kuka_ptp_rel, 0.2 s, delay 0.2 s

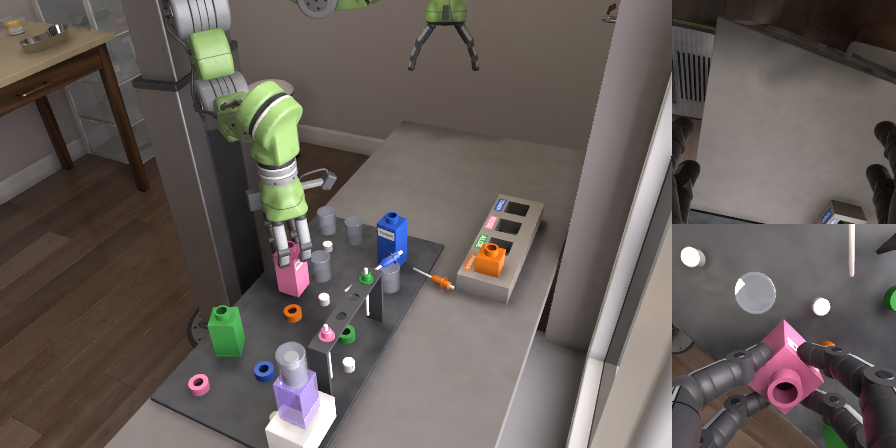R joints 45 -20 32 102 118 150 124, 301 -415 853, 0 0 -100, 64 -77 0, 17, tips 19 -16 146, 18 17 146, -18 18 146, -18 -17 145. L joints 13 -34 81 67 129 150 -61, 427 232 945, 3 -17 -99, 98 17 0, 126, tips 18 74 147, 18 -74 147, -18 -74 147, -18 74 147. Torso joints 744. Base. Camera 662 -1070 1453, -31 74 -59, 94 34 -6

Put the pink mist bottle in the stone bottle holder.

R: PTP_REL {A1 -7.07, A2 -0.46, A3 11.30, A4 -9.90, A5 -3.58, A6 3.20, A7 -13.81}
R: GRIP(1.8)
